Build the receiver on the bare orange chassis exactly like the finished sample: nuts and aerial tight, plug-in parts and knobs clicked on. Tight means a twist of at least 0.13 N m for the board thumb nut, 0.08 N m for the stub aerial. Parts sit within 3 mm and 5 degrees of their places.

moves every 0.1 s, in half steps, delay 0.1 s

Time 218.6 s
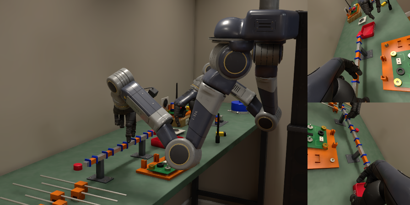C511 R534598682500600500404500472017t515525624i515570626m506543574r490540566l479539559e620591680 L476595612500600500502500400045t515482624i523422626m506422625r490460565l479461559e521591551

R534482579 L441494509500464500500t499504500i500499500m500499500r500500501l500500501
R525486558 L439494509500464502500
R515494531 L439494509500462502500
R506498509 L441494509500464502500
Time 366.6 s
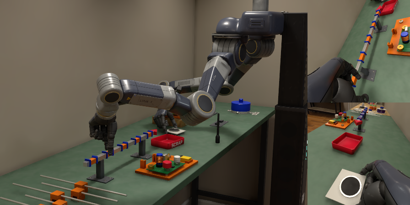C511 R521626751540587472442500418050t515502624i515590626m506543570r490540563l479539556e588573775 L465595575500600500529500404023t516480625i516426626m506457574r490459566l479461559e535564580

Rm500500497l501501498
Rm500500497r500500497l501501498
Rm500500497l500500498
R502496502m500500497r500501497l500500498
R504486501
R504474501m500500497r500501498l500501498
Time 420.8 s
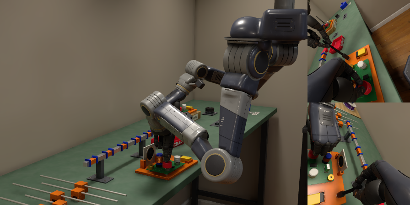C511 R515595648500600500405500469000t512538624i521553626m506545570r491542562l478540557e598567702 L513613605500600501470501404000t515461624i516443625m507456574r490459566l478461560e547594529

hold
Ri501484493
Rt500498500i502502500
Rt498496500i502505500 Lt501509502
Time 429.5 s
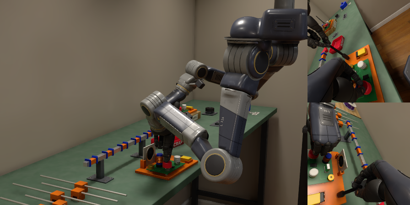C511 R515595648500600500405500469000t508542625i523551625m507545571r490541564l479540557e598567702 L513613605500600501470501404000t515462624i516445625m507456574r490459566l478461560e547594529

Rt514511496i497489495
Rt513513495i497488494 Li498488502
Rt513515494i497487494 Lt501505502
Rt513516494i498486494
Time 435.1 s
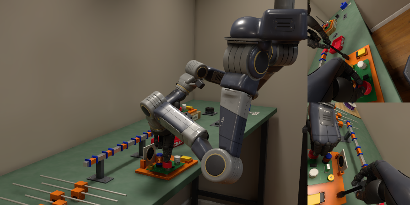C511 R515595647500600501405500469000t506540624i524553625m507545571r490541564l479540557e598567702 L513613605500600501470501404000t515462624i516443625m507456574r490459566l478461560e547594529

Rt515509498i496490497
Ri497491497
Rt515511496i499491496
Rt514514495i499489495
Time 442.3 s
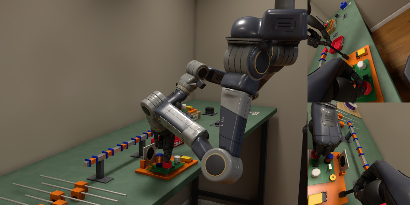C511 R516595646501600500405501469000t510539623i518544622m507544567r491540560l479540554e598567702 L513612605499600501470501404000t515461624i516442625m507456574r490459566l478461560e547594529

Rm500500497r500501497l500501498
Rt507515495m500500497l500501498 Lt502508501i499491502
Rm500501498r500501498
Rm500501498r499501499l500501499 Li499492502
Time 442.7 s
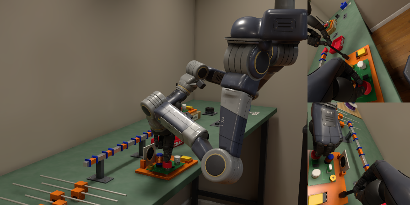C511 R516595646501600500405501469000t509539623i518543622m507544564r490541557l479541552e598567701 L513613605500600501470501404000t515462624i516443625m507456574r490459566l478461560e547594529

Rm500501499l500501499
Rr500501499
Rr500502499
Lt502506502
hold
Ri501493497
hold
Lt502505502
Rt507516495
R498502502500500500500
hold
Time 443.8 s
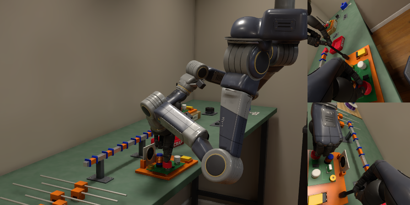C511 R516595646500600500405500469000t509539623i518543622m507545563r490543556l478542551e598567701 L513612605500600501470501404000t515462624i516443625m507456574r490459566l478461560e547594529

Ri501493496 Li498492503
R496500501
R498500500
Ri500493497 Lt503504501
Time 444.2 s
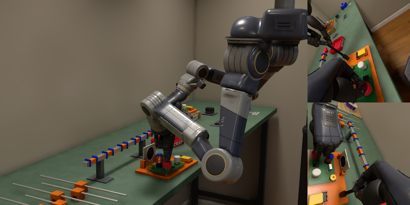C511 R516595647501600500405501469000t510541623i520543622m507545563r490543556l478542551e599567701 L513612605500600501470501405000t515463625i516446626m507456574r490459566l478461560e547594529

hold
Li498487501
hold
Rt506508496i500498498m500500502r500499502l500500501 Li498487501
Rt505496500i499511502m500499506r500497503l500499503 Li498486500
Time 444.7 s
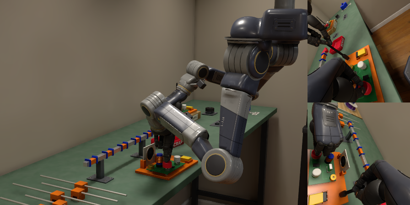C511 R517595646501600500405501469000t510541623i520543622m507545563r490543556l478542551e599567701 L513612605500600501470501404000t515463624i516446626m507456574r490459566l478461560e547594529

Rt504487501i498522504m500499511r500498508l500499505 Li498485500
Rt504486502i498524504r500499505l500499504 Li498484499
Rt501489501i498519502r500500504
Ri497507500r500500502l500500502 Li500503500
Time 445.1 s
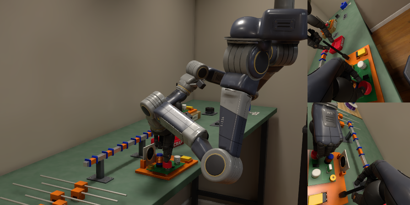C511 R516595646500600500405500469013t514527624i518566626m507544574r490541563l478540556e598567701 L513613605500600501470500404003t515462624i514431626m507456574r490459566l478461560e547594529

Ri498501500r500500502 Lt502505502i501511500
Rt501500500r500500502 Li501512500
Rr500500502l501500501
Ri499499499
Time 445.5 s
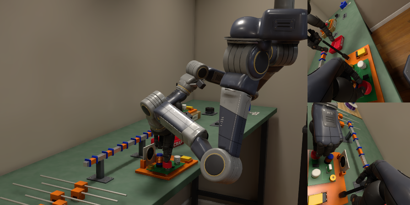C511 R516595646500600500405500469015t515526624i516568626m507544574r490540565l478540558e599567701 L513613605499600500470500404000t515463624i515440626m507456574r490459566l478461560e547593529

Rt500501500 Li501504499
Rl500499501 Lt502504502i501505499
Lt502503501
R493498508 Li501506498
R487494515500502500500
R490494512l501500501 Li501506498
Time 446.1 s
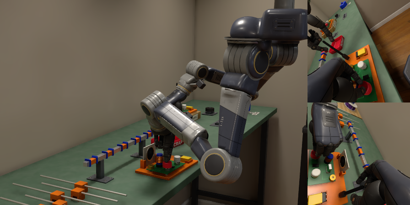C511 R515595648500600500405500469013t515527624i515567625m507544574r490540566l478539559e598567702 L513612605499600500470500404000t515463625i516441626m507456574r490459566l478461560e547593529

hold
Li501506498
Lt502502501i501507498
hold
Lt502501501
Li501508498
R497502497
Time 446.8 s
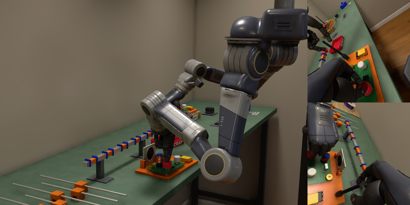C511 R515594649500600500405500470013t515527624i515567625m507544574r490540566l479539560e598567702 L513612605499600500470500404000t515464625i516442626m507456574r490459566l478461560e547593529

hold
Li501508497
Lt501500500
Li501509497
Rt500504500i500497500
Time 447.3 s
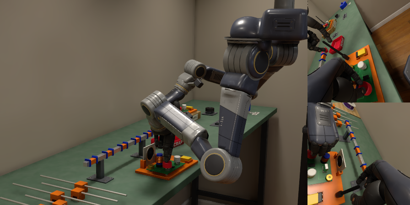C511 R514594649500600500405500470013t515527624i515567625m507544574r490540566l479539560e598567702 L513612605499600500470500404000t515463624i517447624m507456574r490459566l478461560e547593529

Li499497501
Rt500504500i500497500 Li499495502
Rt500504500i500496500
Li499496501
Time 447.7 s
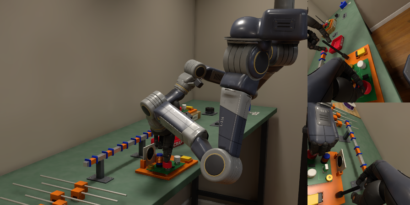C511 R514594648500600500405500470008t515531624i515564625m507544574r490540566l479539560e598567702 L513613605499600500470500404000t515461624i517448624m507456574r490459566l478461560e547593529

Rt500503500i500496500 Li499495501
Rt500504500i500496500 Li499494501
Ri500496500 Lt501503502i499494502
Rt500502500i500496500 Li499493502
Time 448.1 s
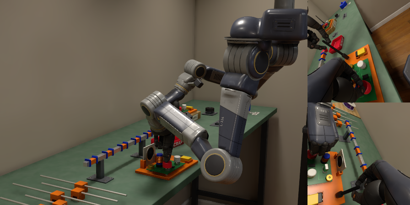C511 R514594648500600500405500470002t515534624i516559625m507544574r490540566l479539560e598567702 L513613605500600500470500404000t515461624i517446624m507456574r490459566l478461560e547593529

Rt500499500i500496500
Ri500496500 Lt501504502i499493502
Ri500495500 Lt501505501
Ri500495500
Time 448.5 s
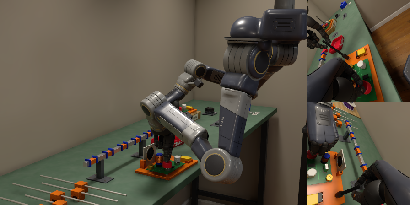C511 R514594648500600500405500470000t515534624i516555626m507544574r490540566l479539560e598567702 L513612605499600500470500404000t515461625i516444625m507456574r490459566l478461560e547593529

Rt501507498i501495498l500500499
Rt502512497i502490496m500500497r500500497l500500497 Lt501505501i499493501
Rt501509498i501494497
Ri501493497m500500497r500500497
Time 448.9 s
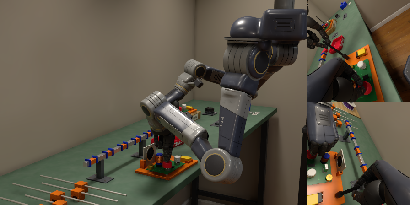C511 R514594649500600500405500470000t515536624i517553625m507544573r490540565l479539558e598567702 L513613605500600500470500404000t515462624i516445625m507456574r490459566l478461560e547594529

Rm500500497r500500497l501500498 Li498493502
Rm500500497r500500497l501501498
Rm500500497l501501498 Lt501505502
Rm500500497r500500497l500500498
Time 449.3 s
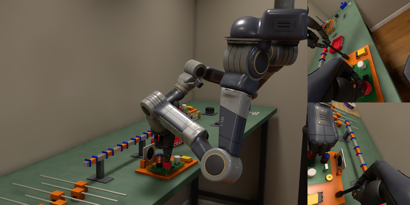C511 R514594649500600500405500470000t515536624i516553625m507544568r490540561l479540555e598567702 L513613605500600500470500404000t515462624i516445625m507456574r490459566l478461560e547594529

Lt501505502i498492503
Rm500500497r500501497l500500498
hold
Li498490502
Rm500501498r499501499l500501499 Lt501505501
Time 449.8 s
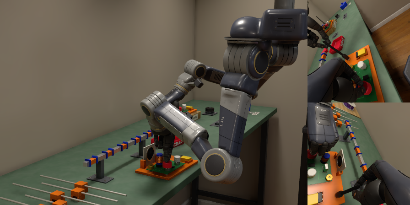C511 R514594649500600500405500470000t515536624i516553625m507544565r490541558l479540553e598567702 L513612605500600501470501404000t515462625i516446626m507456574r490459566l478461560e547594529

Li498489501
Li498488501
hold
Li498489502
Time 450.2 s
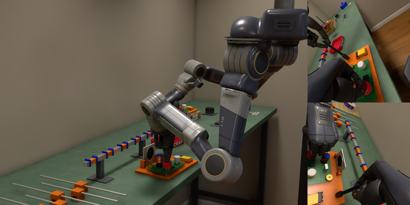C511 R514594649500600500405500470000t515536624i516553625m507545563r490542557l478541552e598567702 L513613605500600501470500404000t515462624i516443625m507456574r490459566l478461560e547594529

hold
Lt501506502
Rt502511497i502490496m500500501r500500501l500500501 Lt501507502
Rt500497500i501503500m500500502r500499502l500500502
Rt498495500i501505500m500500503r500499503l500499502
Rt496496500i504504500m500500503l501499502
Rt493500500i506500500r500500502 Li498491503
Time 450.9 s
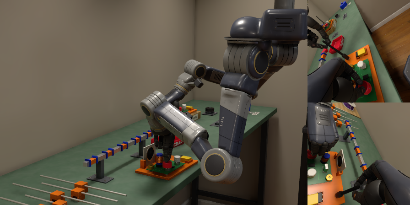C511 R514594648500600500405500470003t513533624i518556625m507545566r490541560l478540554e598567702 L513613605500600500470500404000t515462624i516443625m507456574r490459566l478461560e547593529

Rt492504500i508496500m500500502r500500502l501500502
Rt494506500i505494500
Rt501508500i500492499m500500502
Rt509512498i495487496r500500501
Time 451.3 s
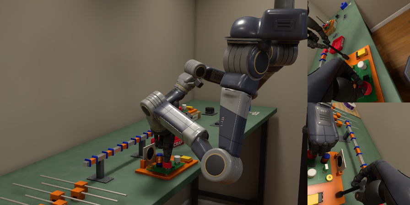C511 R514594648500600500405500470000t506538624i526552625m507545568r490541562l479540556e598567702 L513612605500600501470501404000t515463624i516445626m507456574r490459566l478461560e547594529

Rt514514496i494483493l500500501
Rt514507498i495488495r500500501 Li498489502
Ri498489496
R504500499500500500500t512508498i501491497m500500501 Li498488502
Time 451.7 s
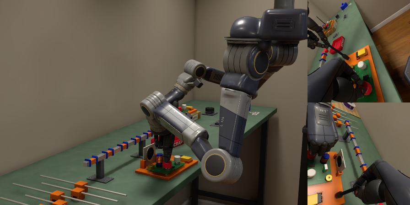C511 R514594649500600500405500470000t514542624i519550625m507545569r490541563l478540557e598567702 L513612605500600501470501405000t515463624i516445626m507456574r490459566l478461560e547594529

R505500495t509509496i500490495
Rt508510495i499486493
Rt507511495i499485493r500500501
Rt506512494i500485493 Li498488502
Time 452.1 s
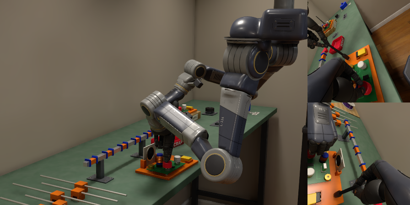C511 R514594650500600501405500470000t515542623i520550625m507545570r490541563l478540557e598567702 L513612605500600501470501405000t515463624i516444625m507456574r490459566l478461560e547594529

Rt506513494
Ri499484492
Rt501493501i495504500 Lt501506501
Rt502490501i496506500
Rt503490501i499507500
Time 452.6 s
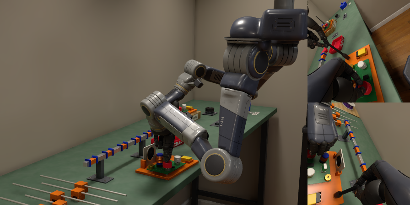C511 R514594649500600500405500470000t513540623i517551625m507545570r490541564l478540557e598567702 L513613605500600501470501405000t515463624i516443625m507456574r490459566l478461560e547594529

Rt500493501i501505500
Rt495499501i505501501 Lt501505502
Rt491504500i508497500
Rt491506500i508495500
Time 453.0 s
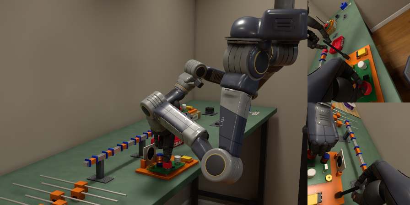C511 R514594649500600500405500470004t512532624i519557625m507545570r490541564l478540557e598567702 L513613605500600501470501405000t515463624i516443625m507456574r490459566l478461560e547594529

Rt497507500i503494499 Lt501505502i498489503
Rt506510499i498490497
Rt513514497i495485495
Rt515508498i495488496
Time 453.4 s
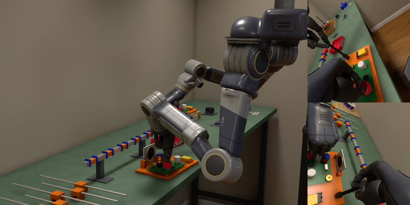C511 R514594648500600500405500470000t509541624i524550625m507545570r490541564l478540557e598567702 L513612605500600501470501405000t515462624i516444626m507456574r490459566l478461560e547594529

hold
Rt511506498i496488495 Lt501505501
Rt510508497i499489495
Rt509510496i499488494
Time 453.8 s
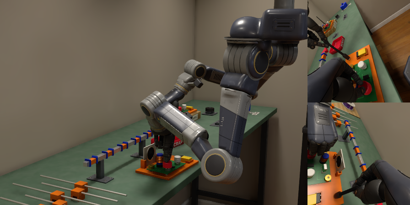C511 R514594649500600500405500470000t514543623i521550625m507545570r490541564l478540557e598567702 L513612605500600501470501405000t515463624i516444626m507456574r490459566l478461560e547594529

Rt508511495i498486493
Rt508512494i499485492
Rt508513494
Ri499484492 Li498487502
Rt505512495i502485493
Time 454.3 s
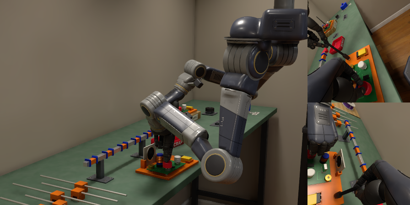C511 R514594649500600500405500470000t511542622i517549624m507545570r490541564l478540557e598567702 L513612605500600501470501405000t515463624i516444626m507456574r490459566l478461560e547594529

Rt505506498i501492496
Rt505494501i499503500
Rt505488502i497508501
Rt505490502
Rt503492502
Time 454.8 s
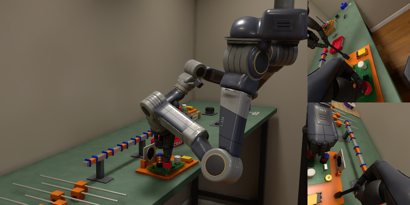C511 R514594649500600500405500470000t513536623i516554625m507545570r490541564l478540557e598567702 L513612605500600501470501405000t515463624i516443625m507456574r490459566l478461560e547594529

Rt500498501i500502500
Ri501501500
Rt500501500i500501500
Rm500500502r500500501l500500501
Rt501502500i499502500m499499504r500500502l501499503
Rm499500502
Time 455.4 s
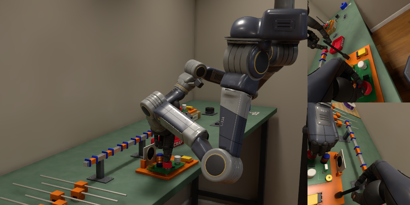C511 R514594649500600500405500470004t515532625i516558625m507545571r490541564l478540557e598567702 L513612605500600501470501405000t515462624i516443625m507456574r490459566l478461560e547594529

R503502497m500500501r500500502l500499501
R509502494m500499501
R509502494500502500500m500499501
Rl501500500
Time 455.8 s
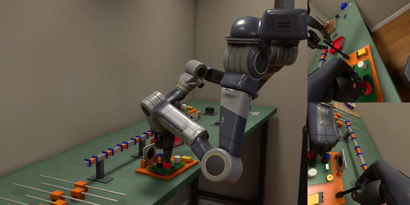C511 R516594648500600500405500470003t515534625i516559625m506544574r490540566l478539559e599568701 L513612605500600501470501405000t515462624i516443625m507456574r490459566l478461560e547594529

hold
Li498489503
hold
hold
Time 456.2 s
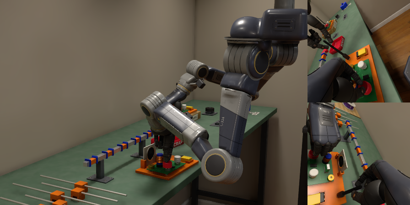C511 R516595648500600500404500471003t515534625i516559625m506544574r490541566l479539559e599568701 L513612605500600501470501405000t515463624i516445626m507456574r490459566l478461560e547594529

Lt501504501
R498500502 Lt501503501i498487502
hold
Li498486502
hold
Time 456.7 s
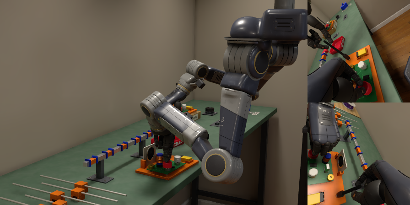C511 R516594648500600500404500471003t515534625i516559625m506544574r490541566l479539559e599567701 L513612605500600501470501404000t515462624i516444626m507456574r490459566l478461560e547594529

hold
Rt500506500i501496501
hold
Rt500506500i501494500
Rt500503499i500495499
Rt501509496i501490496m500500499r500500498l500500499
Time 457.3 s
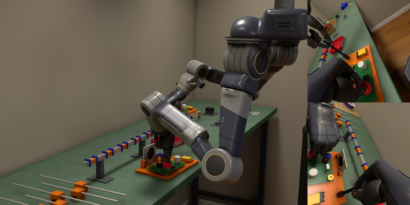C511 R516594648500600500404500471000t515537625i516557627m506544574r490541566l479539559e599567702 L513612605500600501470501405000t515462624i516444626m507456574r490459566l478461560e547594529

Rt501515494i502484493m500500497r500500497l500500497
Rt502519493i504481492
Ri503482493m500500497r500500497
Rm500500497r500500497l501501498
Ri498483492m500500497l501501498
